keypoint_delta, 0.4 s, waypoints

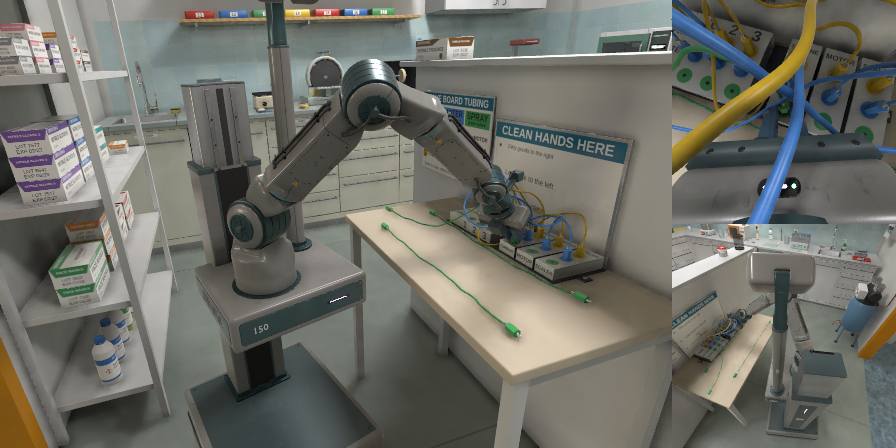R 432 434 943, 51 76 42, 66 -3 -75, 16. Base. Camera 1193, -2 37 93, 100 5 0

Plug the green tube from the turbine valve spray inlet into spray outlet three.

R498496498490500511510500489 B500500500
